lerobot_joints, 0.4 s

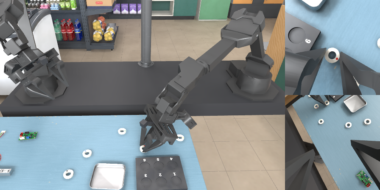R joints 18 -16 122 33 58 115, 342 -277 162, 15 54 -83, 94 -35 -6, 66. L joints 50 43 65 13 48 150, 427 -26 13, 14 -42 -90, -96 -28 -1, 25. Camera 872 -45 488, -84 2 -55, 2 100 0
{"right_j1.pos": 18.3, "right_j2.pos": -15.6, "right_j3.pos": 121.9, "right_j4.pos": 33.3, "right_j5.pos": 57.9, "right_j6.pos": 115.5, "right_grip.pos": 100, "left_j1.pos": 50.4, "left_j2.pos": 42.9, "left_j3.pos": 65.1, "left_j4.pos": 12.5, "left_j5.pos": 48.1, "left_j6.pos": 150.1, "left_grip.pos": 38}

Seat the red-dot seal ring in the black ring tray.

{"right_j1.pos": 18.3, "right_j2.pos": -15.6, "right_j3.pos": 121.9, "right_j4.pos": 33.3, "right_j5.pos": 57.9, "right_j6.pos": 115.5, "right_grip.pos": 100, "left_j1.pos": 49.1, "left_j2.pos": 41.6, "left_j3.pos": 62.4, "left_j4.pos": 11.4, "left_j5.pos": 53.2, "left_j6.pos": 152.2, "left_grip.pos": 31}
